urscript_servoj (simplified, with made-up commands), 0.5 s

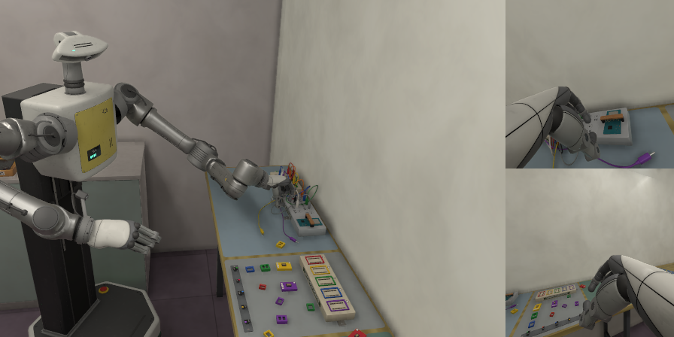R joints 26 115 -50 113 -118 -15 -99, 537 -419 281, 43 60 -67, 90 -22 38, 8, tips 17 33 122, 19 68 124, 7 46 80, -11 44 71. L joints 52 18 -48 75 -6 -100 101, 790 165 125, 32 14 -94, -54 -78 -31, 9, tips 17 -33 122, 18 -69 124, 7 -47 81, -11 -43 71. Torso joints 747. Base. Camera 967 -1196 901, -21 88 -42, 97 25 5
right: servoj([0.4594, 2.0029, -0.8807, 1.9752, -2.0619, -0.2609, -1.7235])
right: rq_move(235)
right: set_thumb([0.017, 0.033, 0.122])
right: set_index([0.019, 0.068, 0.124])
right: set_middle([0.007, 0.046, 0.080])
right: set_ring([-0.011, 0.044, 0.071])
left: servoj([0.9145, 0.3125, -0.8425, 1.3070, -0.1009, -1.7416, 1.7597])
left: rq_move(234)
left: set_thumb([0.017, -0.033, 0.122])
left: set_index([0.018, -0.069, 0.124])
left: set_middle([0.007, -0.047, 0.081])
left: set_ring([-0.011, -0.043, 0.071])
set_torso([0.747])
set_base([0.000, 0.000, 0.0000])

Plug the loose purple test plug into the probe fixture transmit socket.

right: servoj([0.4597, 2.0011, -0.8815, 1.9750, -2.0593, -0.2604, -1.7276])
right: set_thumb([0.017, 0.033, 0.123])
right: set_middle([0.007, 0.047, 0.080])
left: servoj([0.8223, 0.1678, -0.7512, 1.2058, -0.2283, -1.6750, 2.2767])
left: rq_move(233)
left: set_thumb([0.016, -0.033, 0.122])
left: set_index([0.018, -0.069, 0.123])
set_base([0.000, 0.000, -0.0004])
